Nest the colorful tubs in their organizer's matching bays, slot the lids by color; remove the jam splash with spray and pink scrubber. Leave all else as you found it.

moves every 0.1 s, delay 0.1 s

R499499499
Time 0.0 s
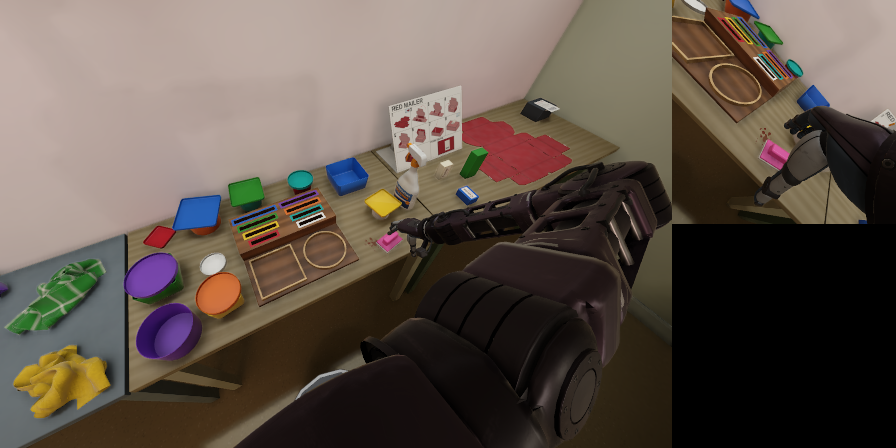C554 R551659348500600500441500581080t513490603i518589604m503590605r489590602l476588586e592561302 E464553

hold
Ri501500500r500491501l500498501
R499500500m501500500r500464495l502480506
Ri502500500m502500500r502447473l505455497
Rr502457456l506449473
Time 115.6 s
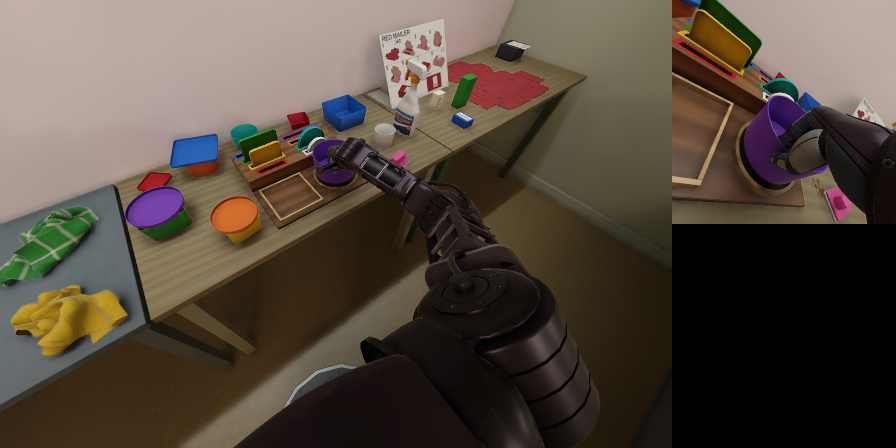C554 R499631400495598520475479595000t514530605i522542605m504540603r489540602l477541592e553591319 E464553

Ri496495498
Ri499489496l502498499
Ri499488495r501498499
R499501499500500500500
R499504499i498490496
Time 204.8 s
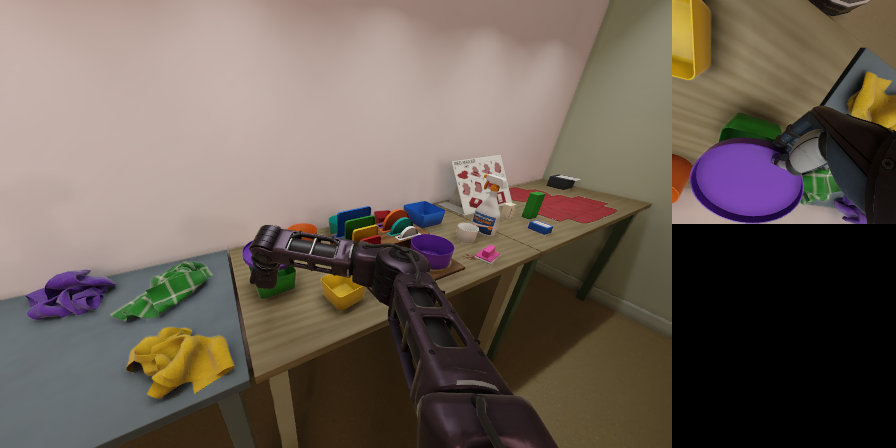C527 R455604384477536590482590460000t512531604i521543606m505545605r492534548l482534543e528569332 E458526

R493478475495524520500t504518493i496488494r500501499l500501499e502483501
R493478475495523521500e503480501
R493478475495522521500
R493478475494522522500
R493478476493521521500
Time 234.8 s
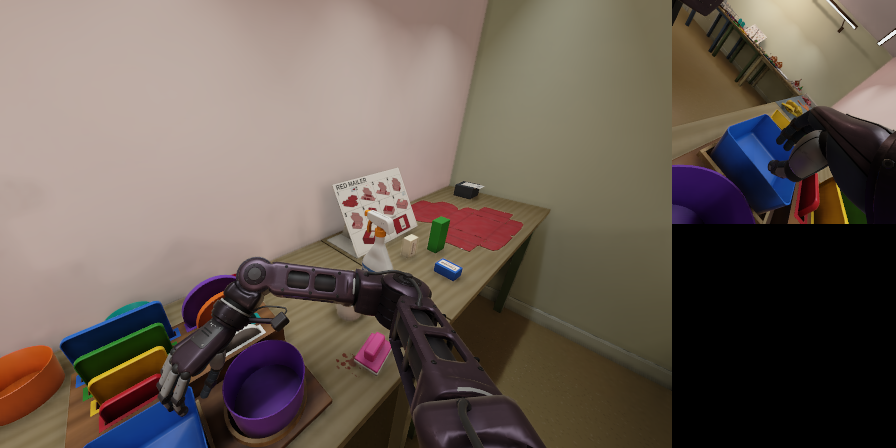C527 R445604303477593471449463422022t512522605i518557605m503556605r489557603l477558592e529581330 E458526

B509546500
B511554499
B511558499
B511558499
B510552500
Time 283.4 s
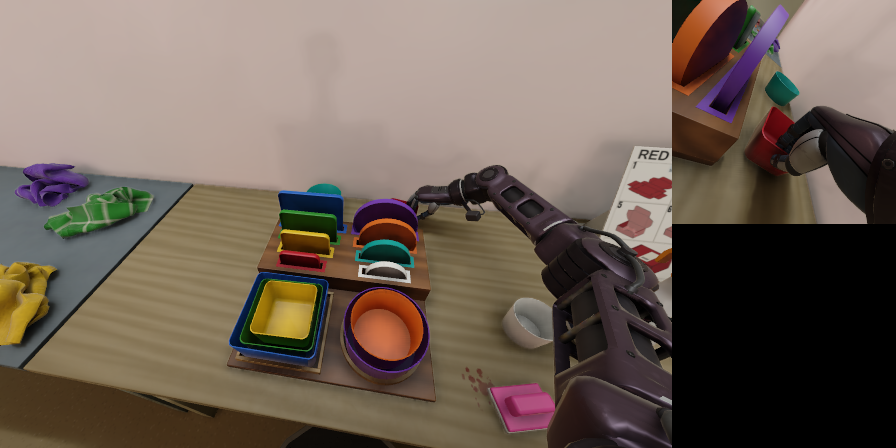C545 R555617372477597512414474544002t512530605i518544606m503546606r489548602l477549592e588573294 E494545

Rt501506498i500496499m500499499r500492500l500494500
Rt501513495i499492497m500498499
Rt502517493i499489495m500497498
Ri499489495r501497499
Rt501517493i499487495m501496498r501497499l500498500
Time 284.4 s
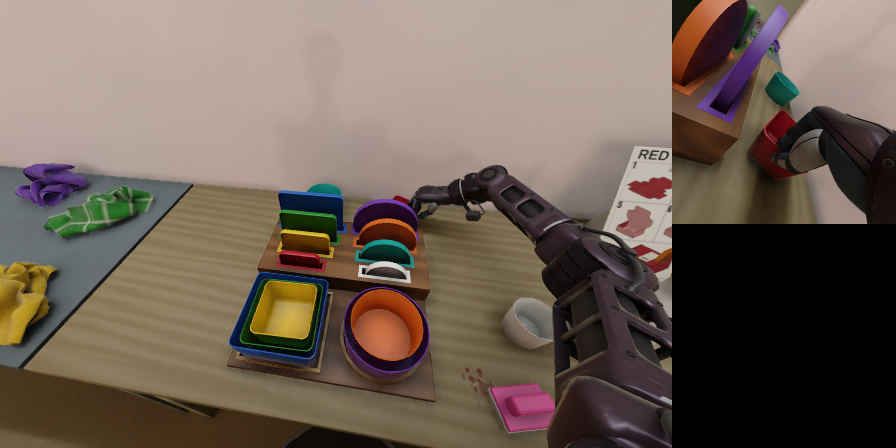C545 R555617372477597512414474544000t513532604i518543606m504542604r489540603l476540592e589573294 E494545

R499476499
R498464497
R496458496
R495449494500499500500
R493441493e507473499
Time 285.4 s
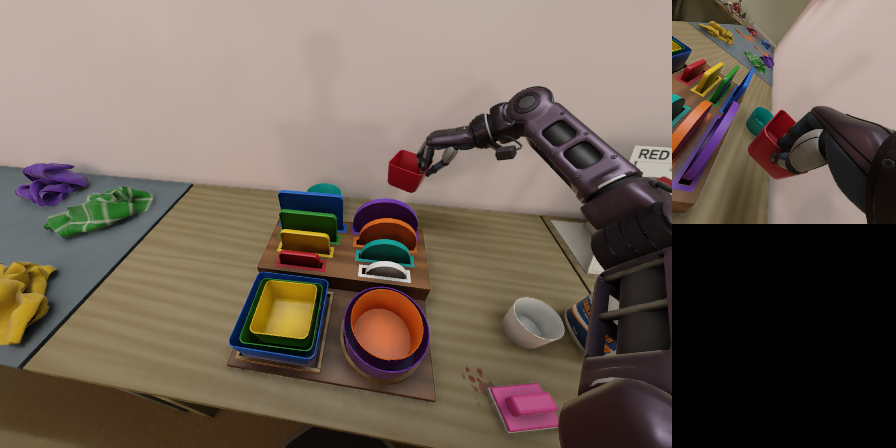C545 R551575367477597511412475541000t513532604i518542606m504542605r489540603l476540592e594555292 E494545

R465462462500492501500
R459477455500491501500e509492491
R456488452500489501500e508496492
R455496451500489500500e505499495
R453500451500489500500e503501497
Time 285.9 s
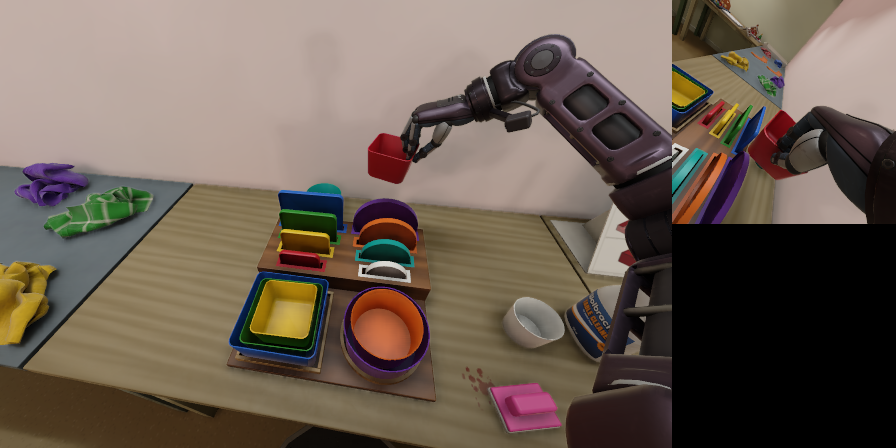C545 R534559349476597508408474528000t513531604i518542606m504542605r489540602l476540592e597549289 E494545

R453503451499489501500e500501500
R454507451499489501500e498500502
R455514452499489501500
R456521453500489500500
R458529457500490501500
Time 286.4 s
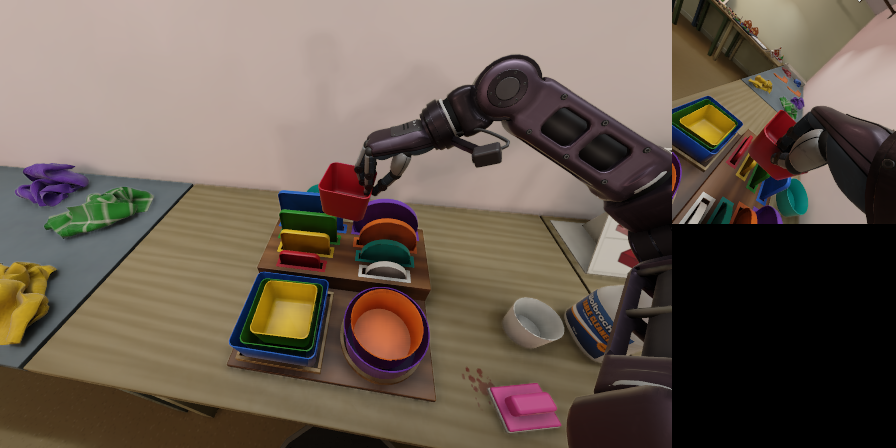C545 R512561326475597503404475511000t513531604i518542606m504542605r489540602l476540592e597549289 E494545

R461535460500491501500
R464542462499491501500
R467544465499492500500
R471541469500493500500e486514512
R476535474500494500500
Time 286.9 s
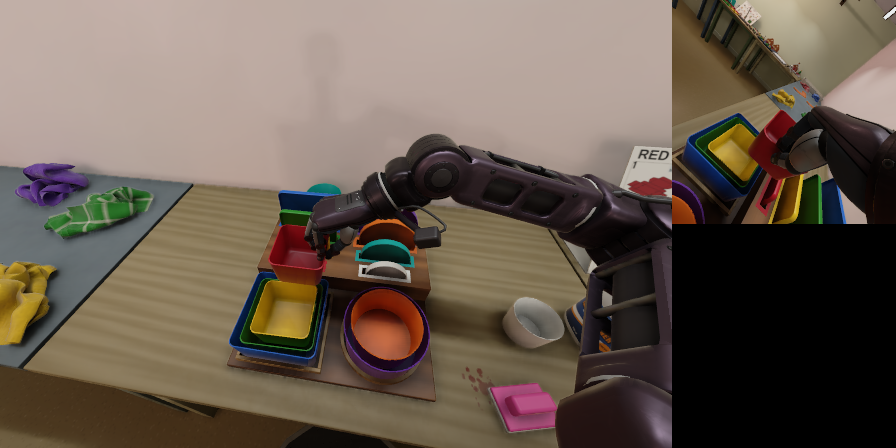C545 R494579306475597499403475497000t513531604i518542606m504542605r489540602l476540592e591556295 E494545

R482526480500496501500
R488519486500497500500
R493509493
hold
R499500499
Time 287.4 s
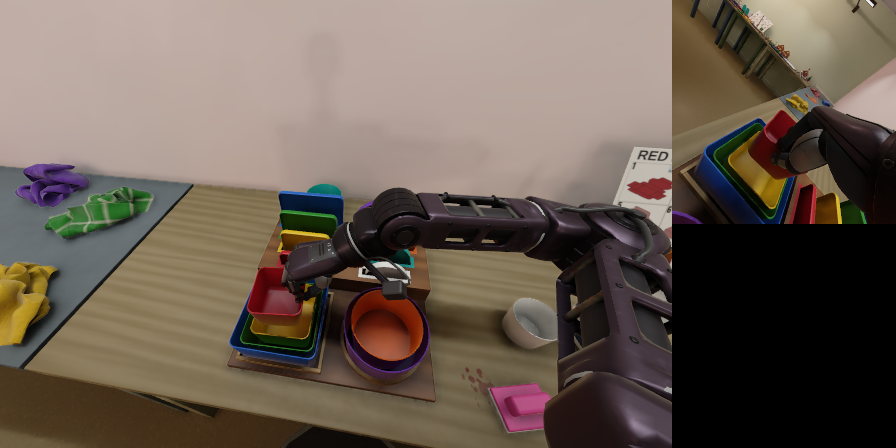C545 R486592297475597497404475490000t513531604i518542606m504542605r489540602l476540592e585561299 E494545

hold
hold
R498504500500505500500
R497508501501511499500
R496512501501514499500
R496514501501513499500
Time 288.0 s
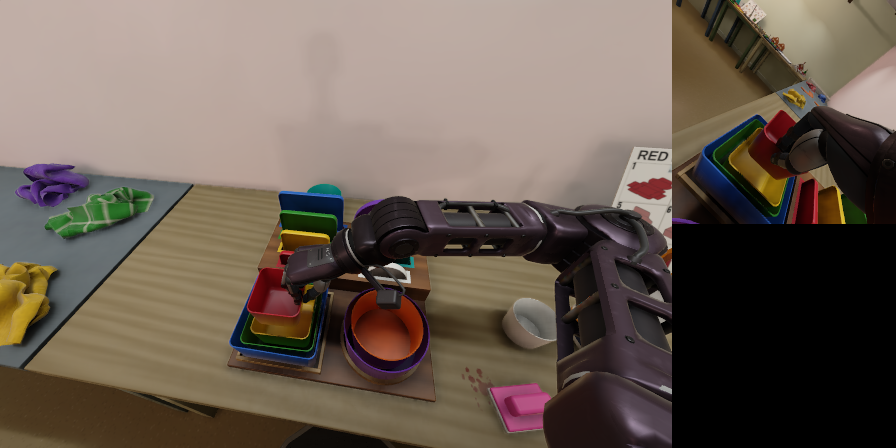C545 R486594298475597500403475499000t513531604i518542606m504542605r489540602l476540592e585562299 E494545

R496520501501509499500
R496525500501504498500t499518493m500499500r501498499
R497524500500501495500
R497520500499501490500
R496515500499500487500
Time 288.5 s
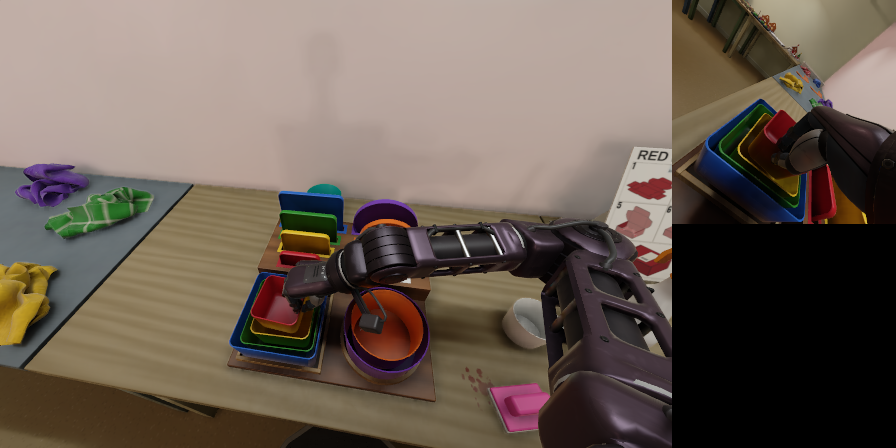C545 R485604299480598503402480509000t513531604i518542606m504542605r490540602l476540592e583568299 E494545

R496512500499500486500
R498509499499500487500
R499508498499500489500
R500507497500500491500e487491508
R501506496500500492500e490494506
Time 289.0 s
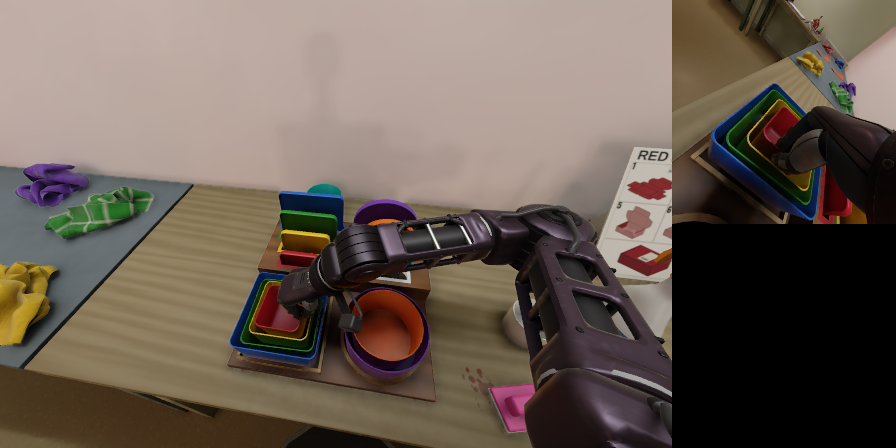C545 R485610298501600501400501509000t513531605i518542605m504542605r490540602l476540592e574566305 E494545

R501504497e494497503
hold
hold
hold
Rt500501500i500503501m500504500r500504500l499503500
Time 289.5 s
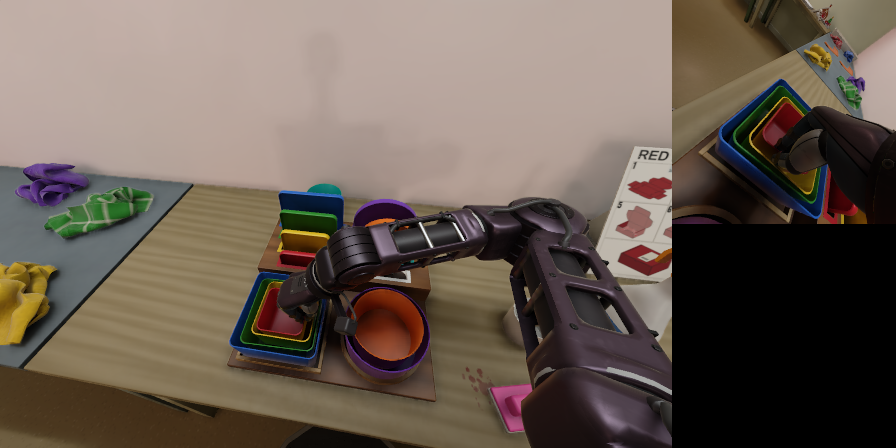C545 R485611298507600501401507509000t512531605i518541605m504542605r490540602l476539592e571565307 E494545

Rt500501500i499503501
Rt500501500i499503501m501504500r501504500
Ri499503501m500504500r501504500l499503500
Ri499503501m500504500l500503500
Ri500503501m500504500r499504500l500503500
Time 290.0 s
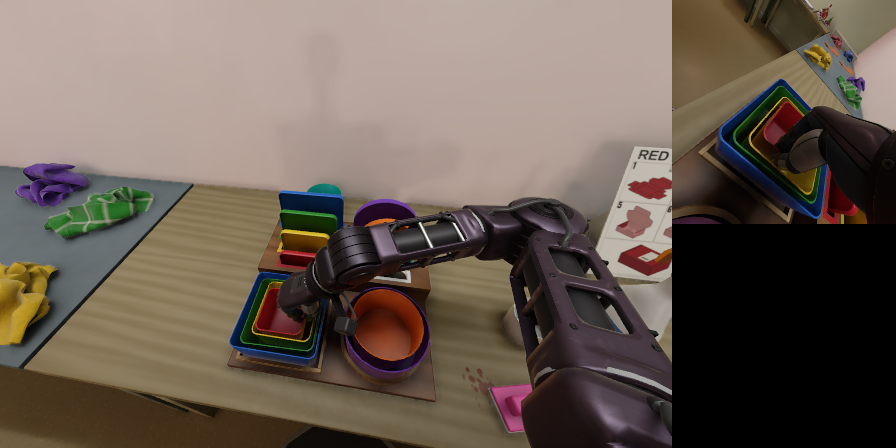C545 R485611298507600501401507509003t512530605i517546606m504547605r491546602l475543592e571565307 E494545

Ri501503501m500505501r499505501l500503500
Ri501503501m500505501r499505501l500503500
Ri501503501m500505501r500506501l500503500
Ri500503501m500505501r500505501l500503500
Ri500503501m500505501r499505501l500504500
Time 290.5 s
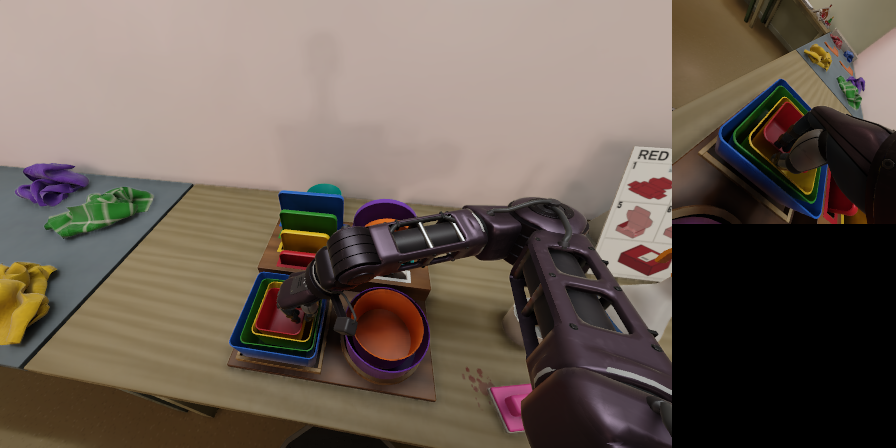C545 R485611298507600501401507509009t512531605i518550608m504555606r490553603l476548592e571565307 E494545

Ri500503500m500505500r499505500l500504500
Ri501503501l500505500
R499493499t500499500i500497498m499490499r500492498l501500500
R499481499t500499499
R499470503500501500500t500499499m500491499
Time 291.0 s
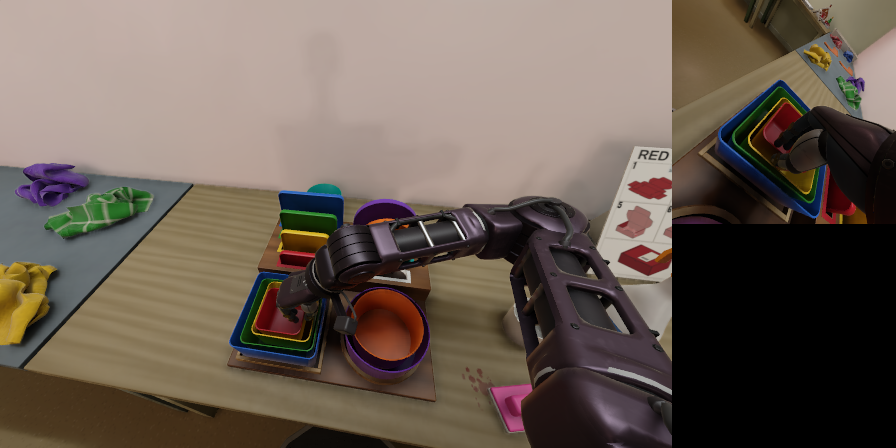C545 R485609297507600501401506509010t512530605i518551607m503555606r489554603l476552592e571564307 E494545

R500465509i500499499
R500463521499502499500
R500462534499503499500
R501461545499504500500
R501460550500505500500
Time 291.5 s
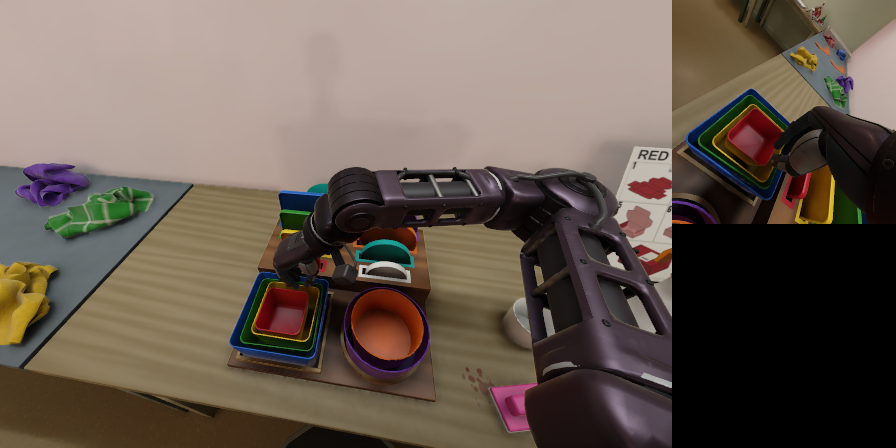C545 R486592307507600500401507513006t512530604i518549605m504549605r489549602l477551592e572554307 E494545

R502459553500506500500
R501460553499506500500e488479503
R501464555499509500500e486473502
R502468558498514500500e481473503
R502476561498520500500
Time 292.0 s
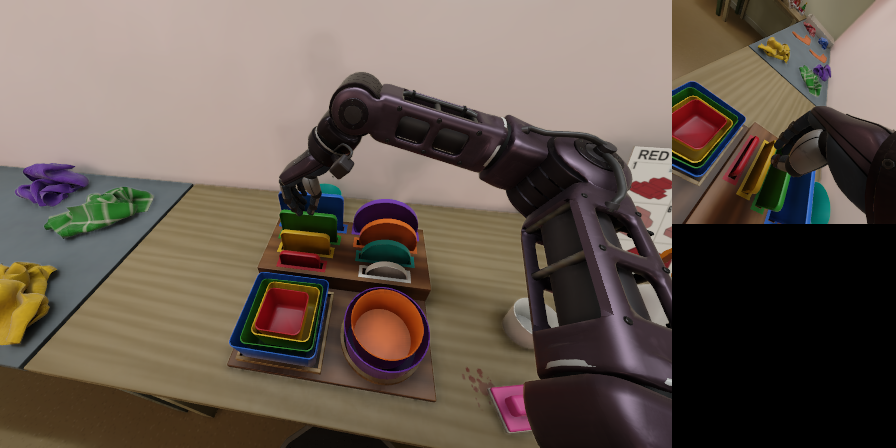C545 R487573334507600497403507524006t512530604i518549605m504549605r489549602l477551592e568543308 E494545

R502484561497526500500
R502495559496529501500
R502504553496531501500
R502515547497531501500
R502524541497531501500
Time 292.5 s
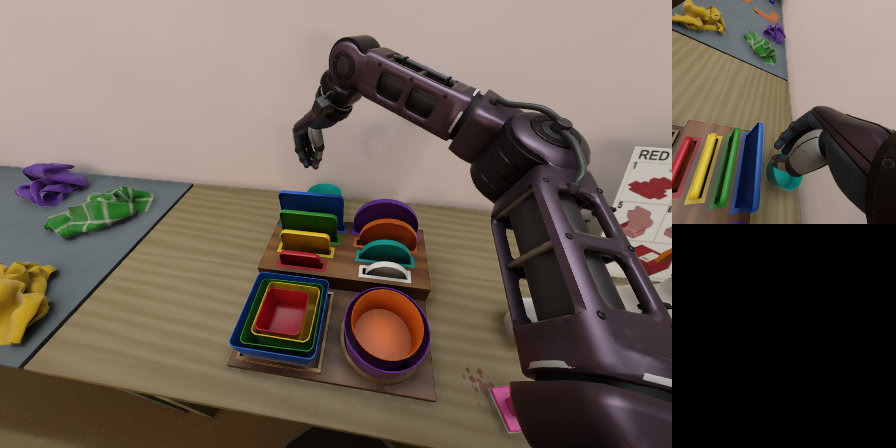C545 R488569362502599487423510563006t512530604i518549605m504549605r489549602l477551592e555538310 E494545

R502536535497531502500e485513504
R502547528497531502500e488519505
R501552521497529502500
R500551515498526502500
R500543511499521502500
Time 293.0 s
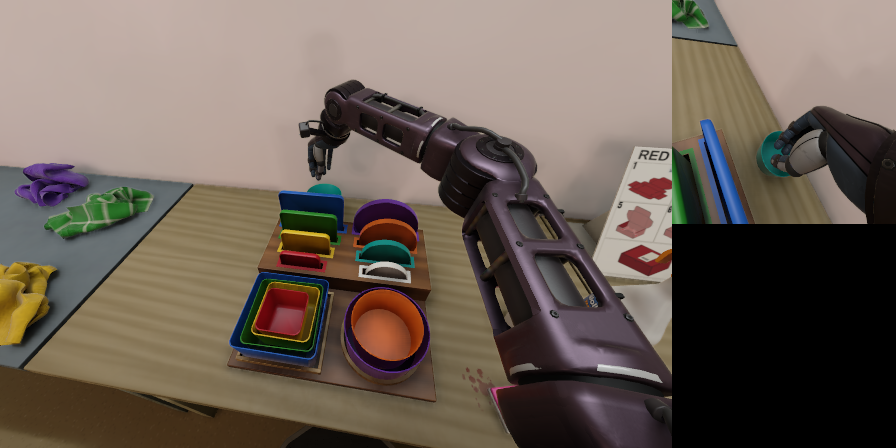C545 R489588377491598482463513592006t512530604i518549605m504549605r489549602l477551592e547545313 E494545

R500532507499515502500
R500520503500509501500
hold
R499502499
R499500499500500500500
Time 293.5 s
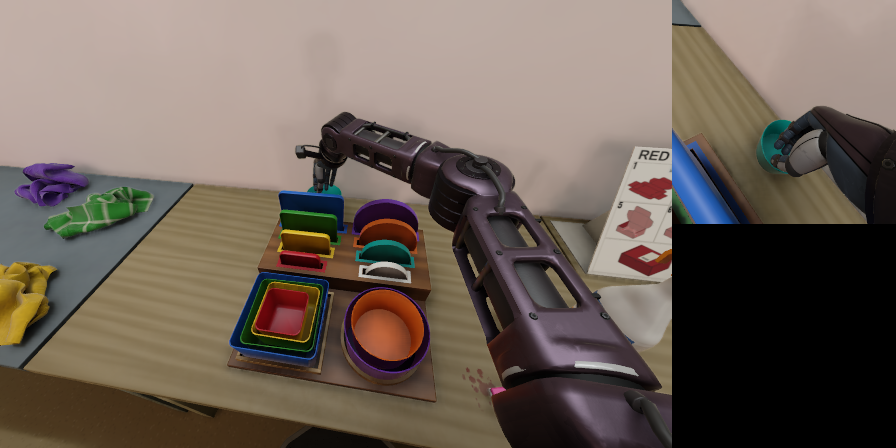C545 R489600380485598484480513597006t512530604i518549605m504549605r489549602l477551592e545552313 E494545

hold
R499501499t500493501i500507500m500507500r500507500l500506500
R499510500t500490501i500510500m500510500r500509500l500509500
R499520500m500508500r500509500l500508500
R499529501
R499531502
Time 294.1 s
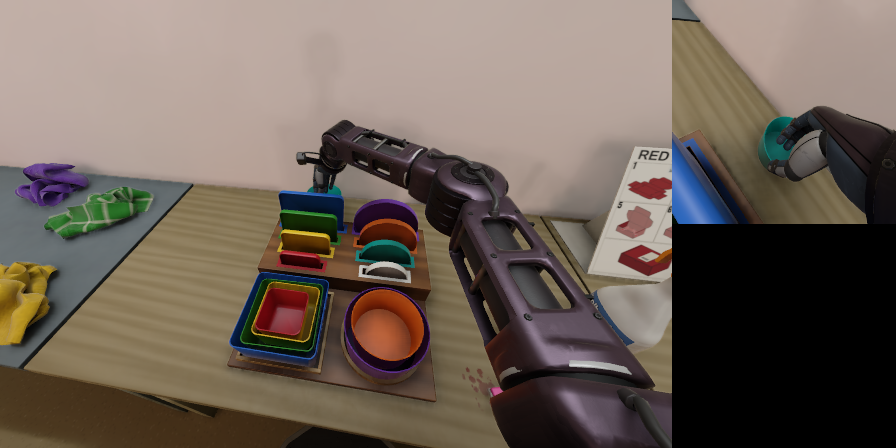C545 R489605380485597483480514597024t512521605i518558605m504558605r489558602l476559592e545555314 E494545

R500528502
R500521502
R500512501
hold
hold
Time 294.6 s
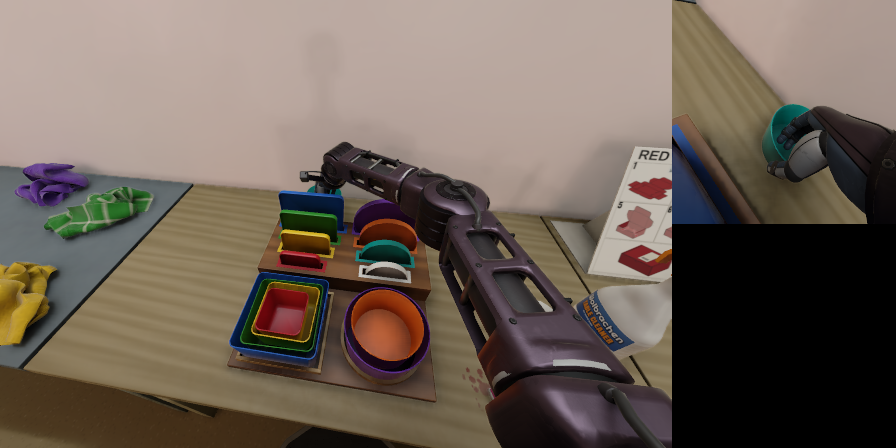C545 R489616382485597483480514597026t512520605i518559605m503558605r489559602l476560592e542562313 E494545

hold
Rt500508500i500495500m500495500r500495500l500494500
hold
Rt500508499i500495500m500495500r500495500l501494500
Rt500507499i500495500m500495500r500495500l501493499
Ri500495500m500495500r500495500l500494500
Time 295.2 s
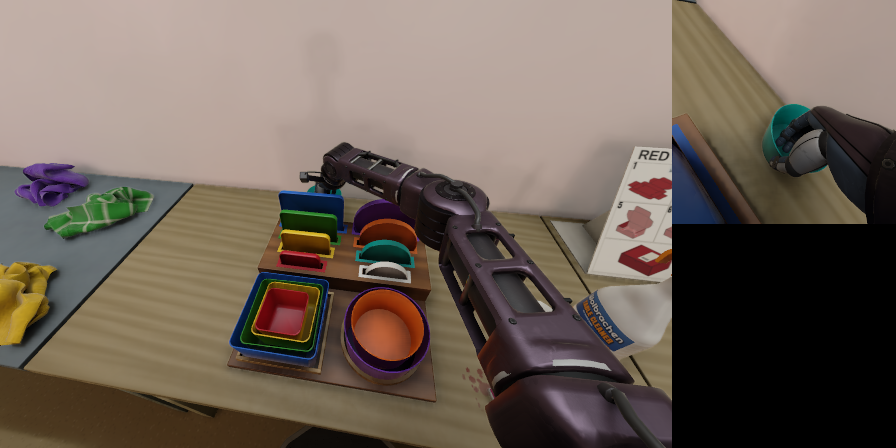C545 R489616382485597483480514597012t512528605i518553605m504553605r489554602l477554592e542562313 E494545

Rt500504500i500495500m500495500r500495500l500494500
Rt500504500i500495500m500494500r500495500l500495500
Rt500499500i500499500m500494500r500495500l500495500
Rm500494500r500495500
Rt501508498i500495499m500499499r500494500
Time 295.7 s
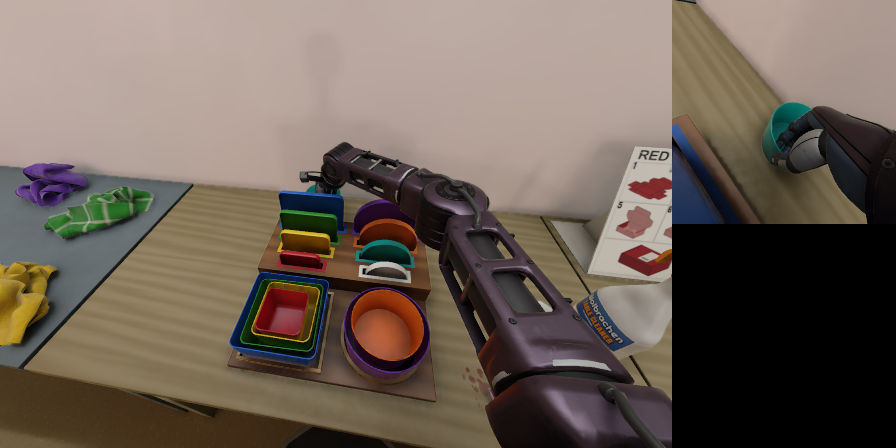C545 R489616382485597483480513597003t513531605i518549606m504544606r489546602l477545592e542562313 E494545

Rt501515495i499491497m500499498l500498500
Rt502521492i499488496m500498497
Rt502519492i499489495r501496498l501498499
Rt501518492i499488495l501497499
hold
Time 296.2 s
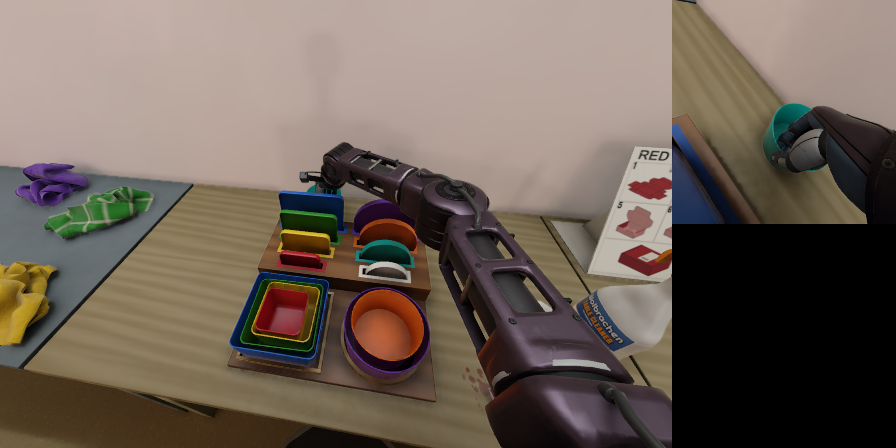C545 R489616382485597483480513597000t514534604i517547605m503543604r489541602l477543592e542562313 E494545

Rr501498499
Rl500499500
R499498499
R499489499
R499479499e502487501
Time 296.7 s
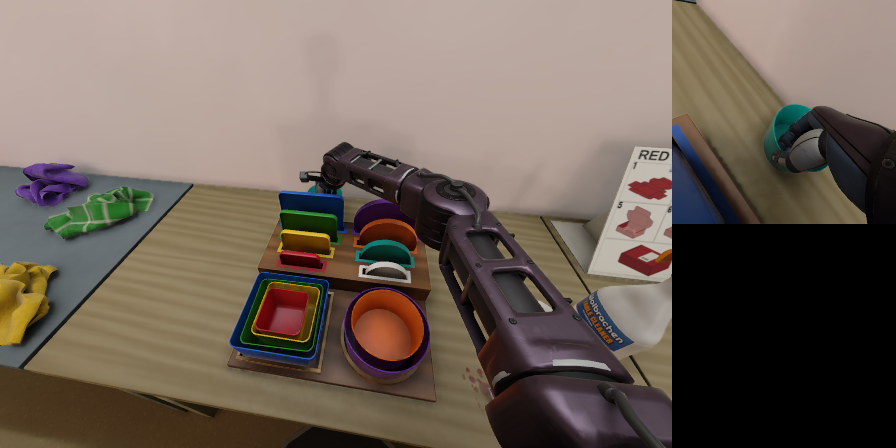C545 R489616382485597483480513597000t514534604i516547605m503543604r490541602l477542592e542562313 E494545

R500472498e504481501
R500469498
R501467497502498500500t499516494i501487495m500498500r500499500
R504467495503495500500
R508463491507491500500
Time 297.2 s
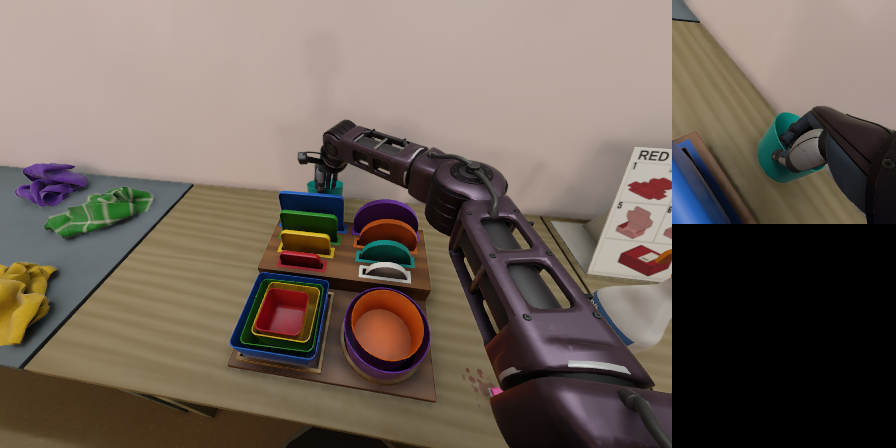C545 R489602381485598485478512597000t514535604i518548606m503543604r490541602l477542592e544554314 E494545

R513458487511487500500
R517452483514484500500
R520449481516482499500t498517492m500499499l500498499e545477486
R519449481516482499500
R518453482515483499500
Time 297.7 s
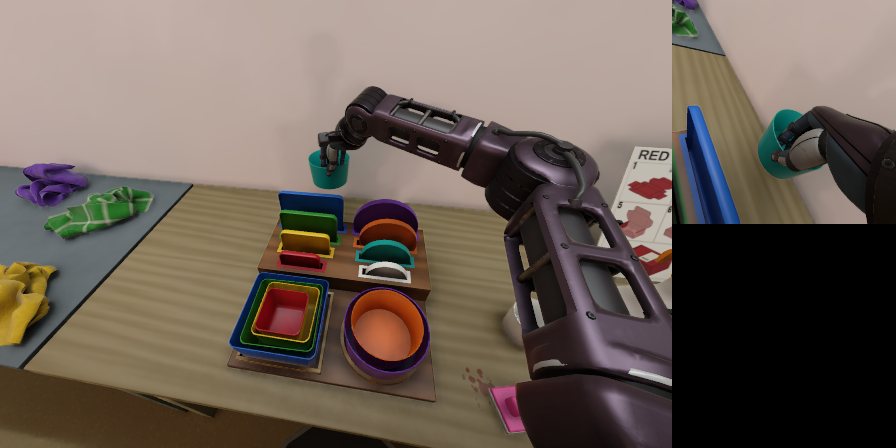C545 R497580375488599503456492589000t514534604i519547606m503542604r490541602l477543592e562545310 E494545

R515461485513487500500
R512470488510490500500
R506482492506494500500
Rt497517493m501500500
hold
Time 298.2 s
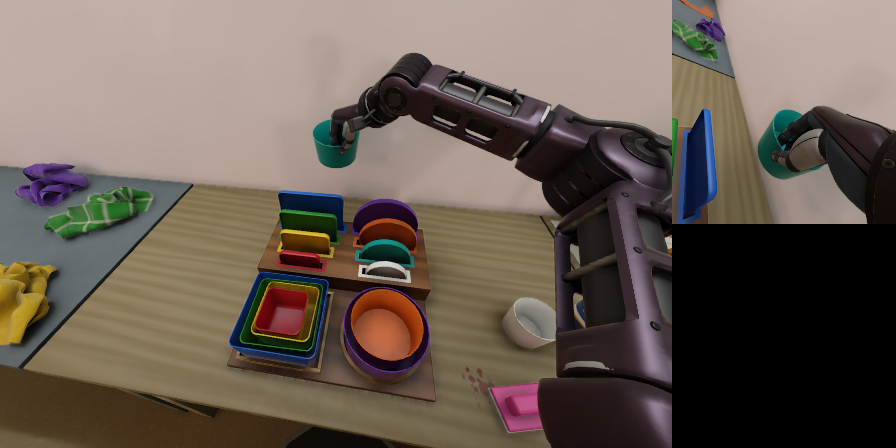C545 R503565370486597518440478577000t514534604i519547606m503542604r490541602l477543592e575540304 E494545

hold
hold
B498500500
B491499500
B480497501
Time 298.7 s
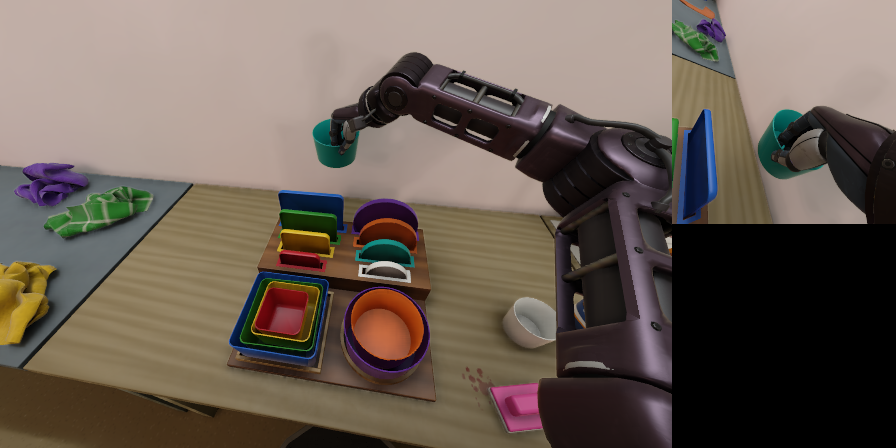C546 R503565370486598517440478577000t514534604i519547606m504543604r490541602l477543592e575540304 E494545

Rt496517492l501498499 B469495501
B460493501
B452492501
B446491502
B441491502
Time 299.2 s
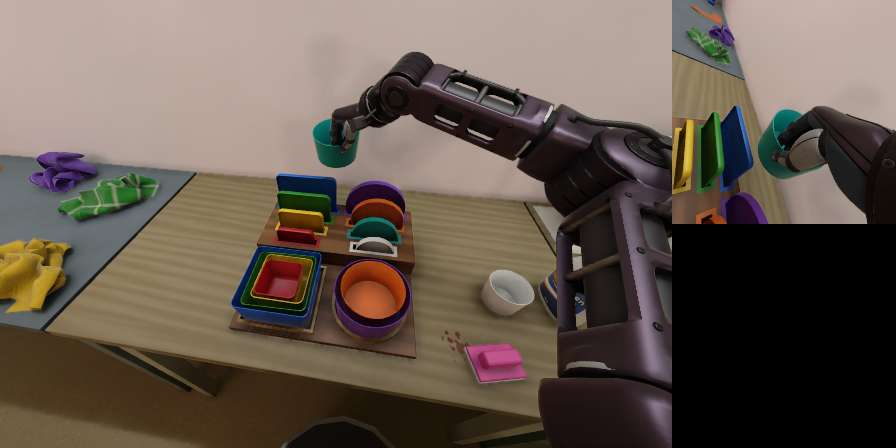C546 R503565369486598517440478577000t514534604i519547606m504543604r490541602l478543592e575539306 E494545

B437490502
B433489502
B433489502
B435490501
B437490501
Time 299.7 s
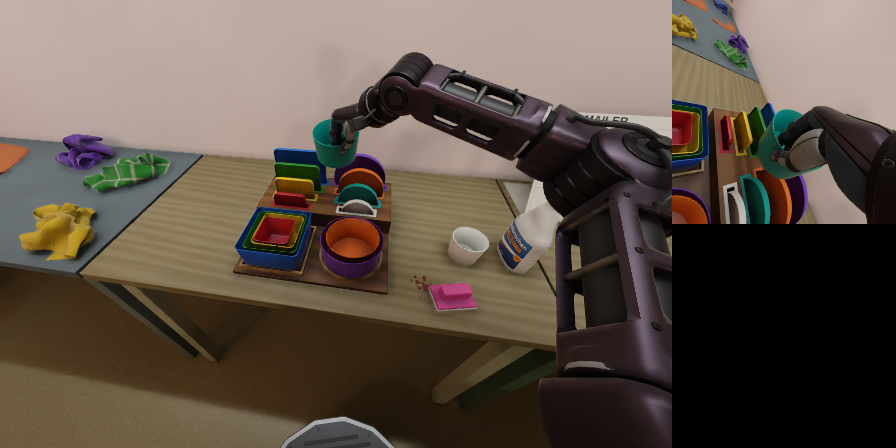C545 R503565370486597518440478577000t514534604i519547606m504543604r490541602l478543592e574540308 E494545

B442490502
B450491502
Rt495516493m500500501r500498499l500497499 B457493501
B464495501
B474496501
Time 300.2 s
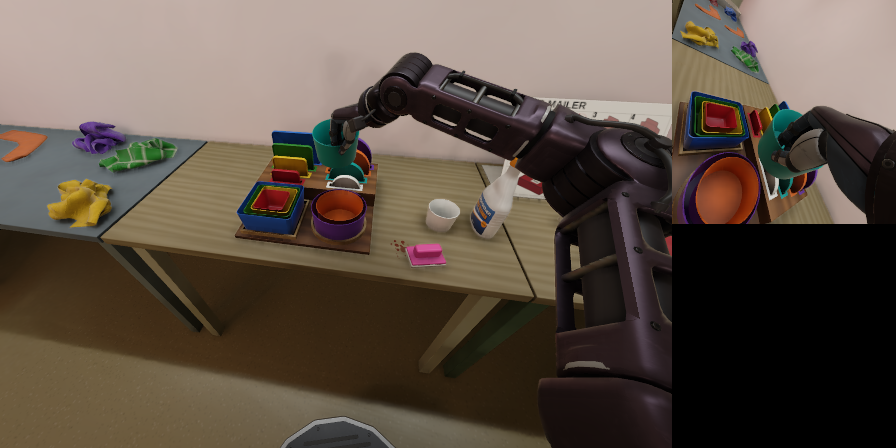C545 R503565370486597517440478577000t514534604i519547606m504543605r490541602l477542592e575540306 E494545

Rm500497498 B484497501
hold
hold
hold
R499500500
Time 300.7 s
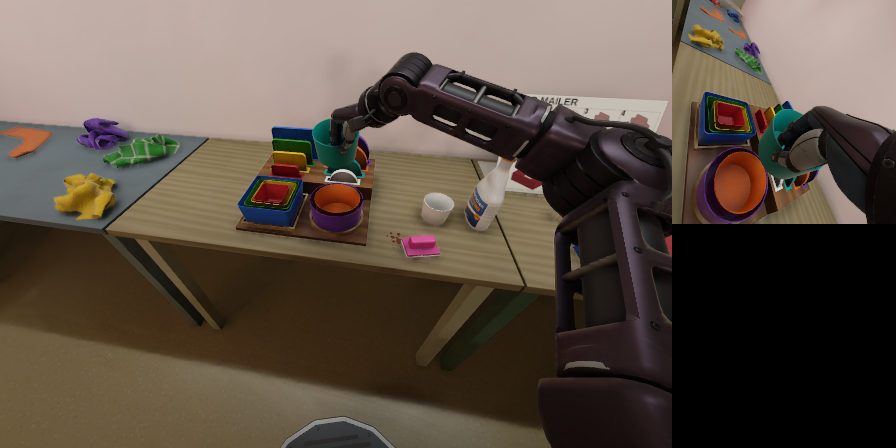C545 R503565370486598517440478577000t514534604i519547606m504542604r489540602l477542592e575540304 E494545

hold
Rt495517492m500499499l500498499
hold
hold
R499510498
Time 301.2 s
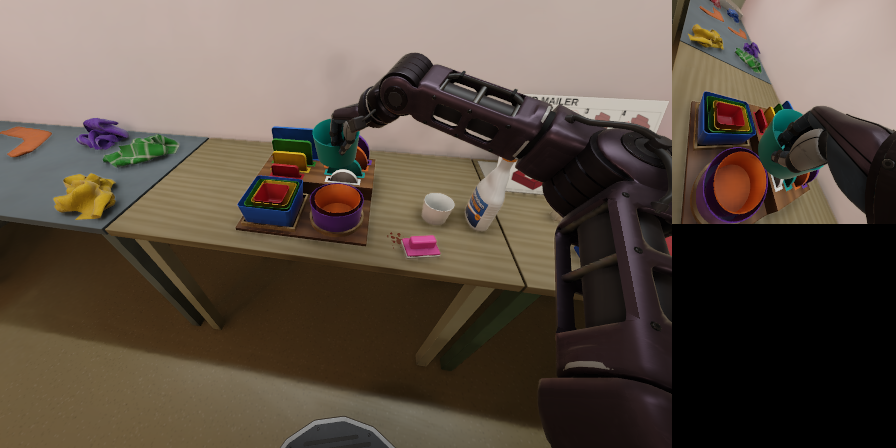C545 R503565370486598517440478577000t514534604i519547606m504542604r489540602l477542592e575540304 E494545

R500521498
R500533498
R500539497
R500541497
R500537497
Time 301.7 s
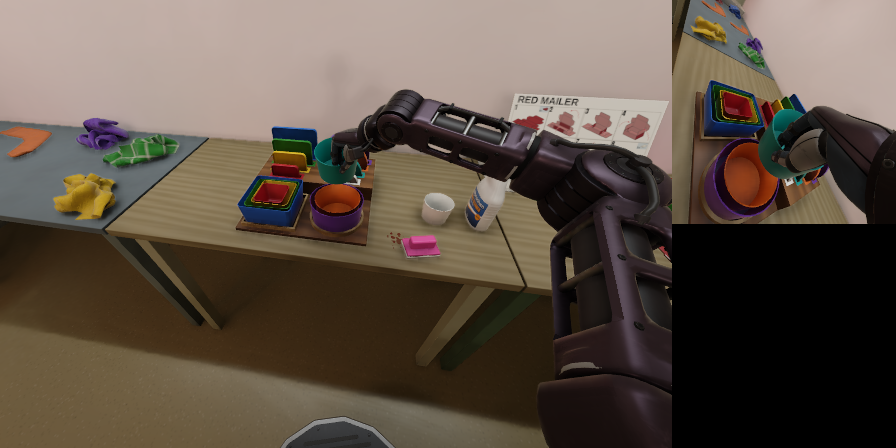C545 R503579369486597517440478577000t514534604i519547606m504542604r489540602l477542592e577546304 E494545

R500528498e503511499
R500520498t494517492m499500500
R499510498
hold
R499499499t495517493m501498499l501498499
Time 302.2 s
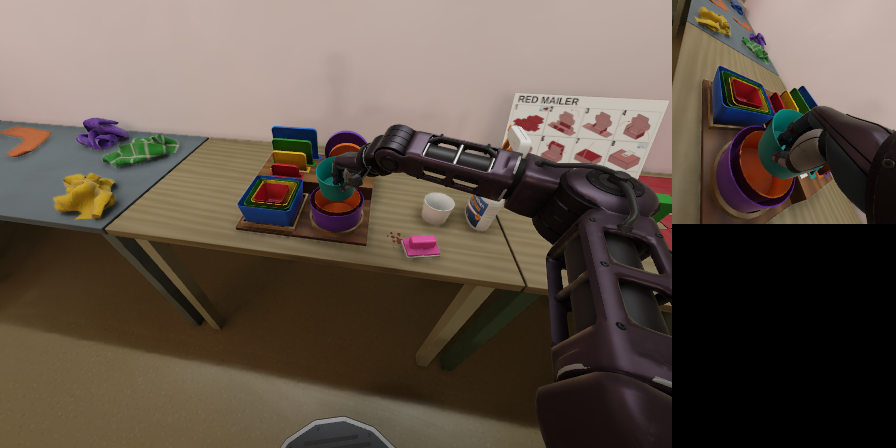C545 R504590369486598517440478577000t513533604i518547606m503542604r489540602l477542592e578551304 E494545

hold
hold
hold
R500502502495500500500
R500507505489500500500
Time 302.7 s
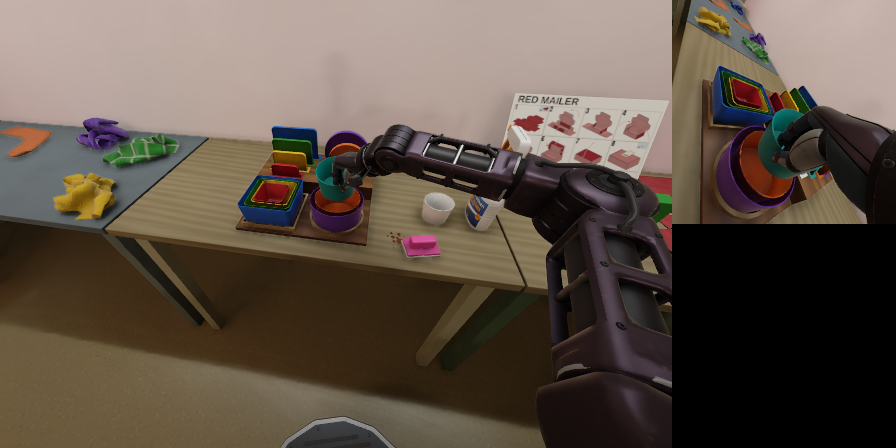C545 R504590369486598517440478577000t513533604i518546606m504542604r489540602l478543592e578551304 E494545

R499511506487500500500
R498515505488500500500
R499520504492500500500
R499526502
R499528501498500498500
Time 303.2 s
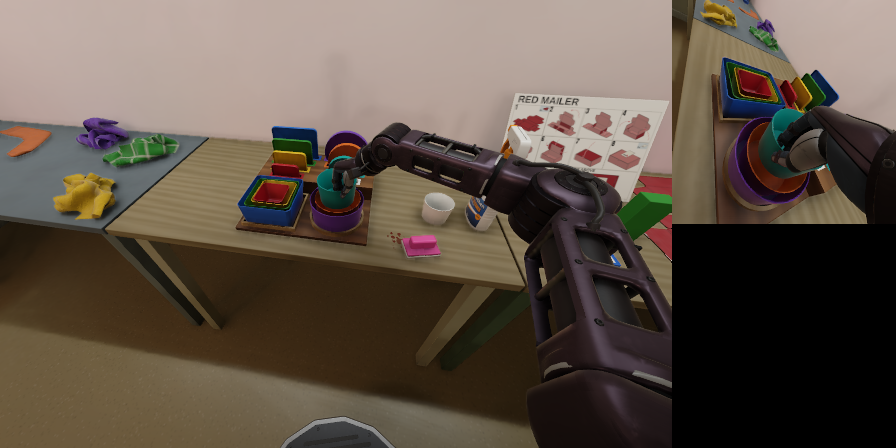C545 R504598371486599499440493580000t513533604i518546606m504542604r489540602l478543592e573553307 E494545

R499526500496500497500
R498521500495499496500
R498516499494499495500
R498511496494499495500r500499500l499498499
R498507495495499495500
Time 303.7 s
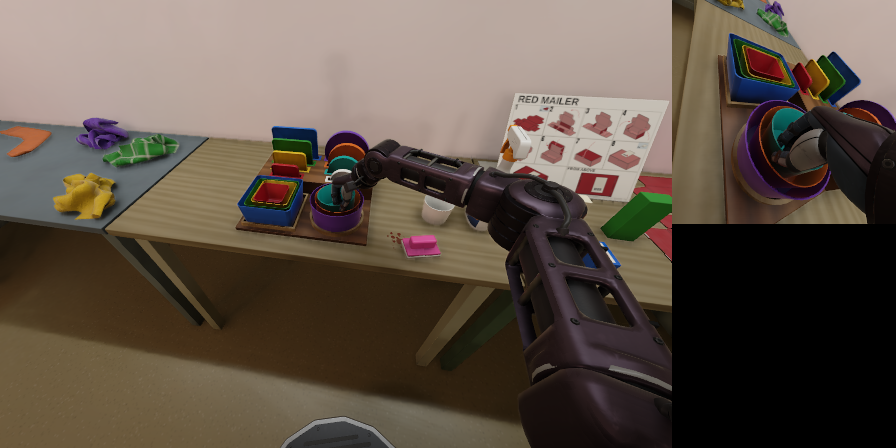C545 R504609371492599491439502580000t513533604i518546605m504542604r489540602l478542592e568559308 E494545

R499503496497500497500
hold
hold
hold
Rt501500500i500504500m500504500r500504500l496505501
Rt500501500i499504500m501504500l495506502
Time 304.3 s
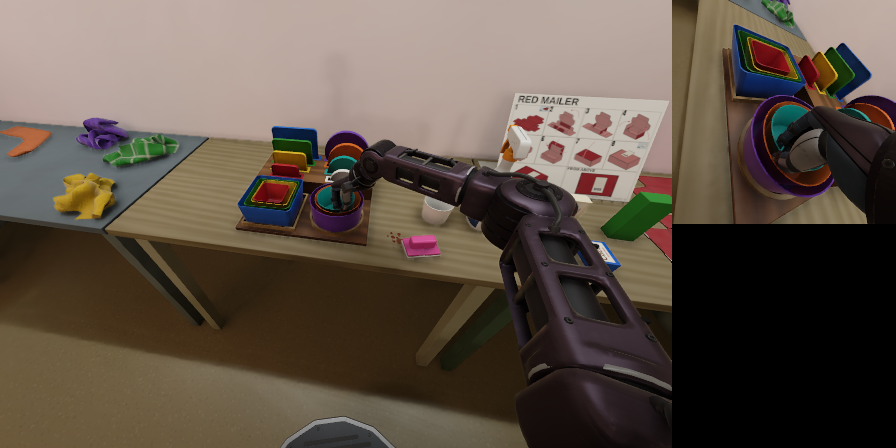C545 R504610370495599487439508579000t513533605i518546605m504542604r489541603l477543592e566559309 E494545

Rt500501500m501504500r501504500l495506502
Rt499500500i499504500m500504500r500505501l496507501
Ri499504500m500505500r499506501l498504500
Ri500504500m500505501r499506501l499504500
Ri501504500m500506502r499506501l499505500
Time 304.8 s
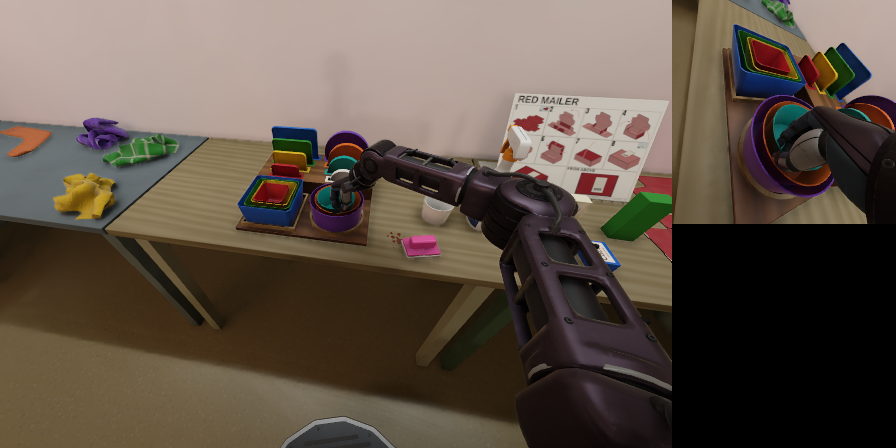C545 R504610370495599487439508579006t513532605i517553605m505549604r489549603l471552593e566559309 E494545

Ri502504500m500506502r499506501l499505500
Ri502505500m500506501r499507501l499505500
Ri501505500m500505500r499505501l500503500
hold
Rm500502500
